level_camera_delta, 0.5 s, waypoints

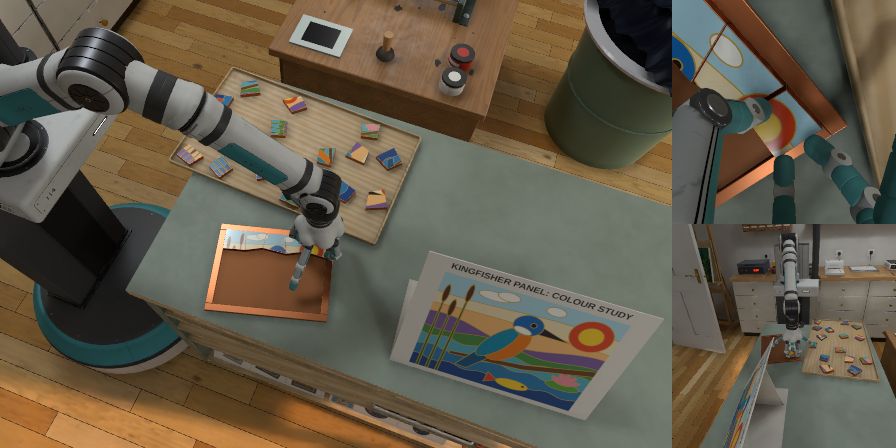R 8 1081 465, 0 100 0, 99 0 -17, 38, tips 0 -29 148, 112 -36 129, 14 20 148, -17 23 149, -112 -36 129. Base. Camera 1113, 4 90 43, 100 -4 0

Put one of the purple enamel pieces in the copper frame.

R500500500500500500511t500492499i500500500m503504500r499503498 B500500500
